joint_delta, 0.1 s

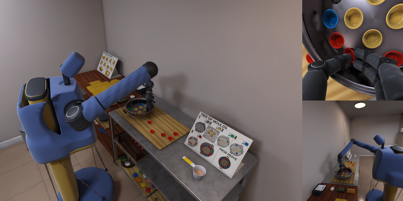R joints 115 -3 -125 89 -67 33 121, 720 100 55, -14 -20 -97, 55 80 -25, 4, tips 0 -14 176, 15 13 177, -15 12 177. Torso joints 584. Base. Camera 60 -1252 1093, 39 76 -52, 90 -44 2

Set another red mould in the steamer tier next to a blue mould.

R500500500500500500500506t500497500i500502500m500502500 B500500500
